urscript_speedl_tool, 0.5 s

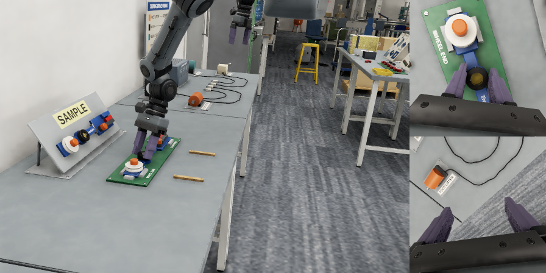R 179 202 1983, -9 100 0, 71 6 70, 94. L -164 469 1135, -25 92 -31, -78 0 62, 40. Base. Camera 508, 2 33 94, 100 -6 0

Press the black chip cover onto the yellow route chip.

speedl(in_tool([0.000, 0.000, 0.000, 0.00, 0.00, 0.00]), a=5) # right
rq_move(0) # right
speedl(in_tool([-0.013, 0.000, 0.023, 0.00, 0.00, 0.00]), a=5) # left
rq_move(173) # left
set_base([0.000, 0.000, 0.000])
